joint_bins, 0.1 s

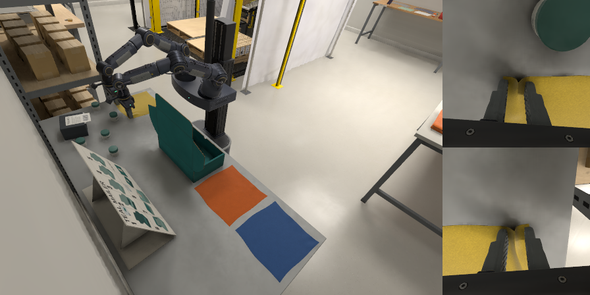R joints -21 66 -22 49 1 75 11, 622 -89 14, -8 0 -100, 0 -100 0, 20. L joints -10 65 9 49 -27 77 24, 618 79 14, -8 0 -100, 0 -100 0, 20. Torso joints 426. Base. Camera 1037 1215 885, -53 -49 -69, -74 67 10

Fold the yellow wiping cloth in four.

128 128 128 128 128 128 128 46 128 128 128 129 128 128 128 46 128 128 128 128
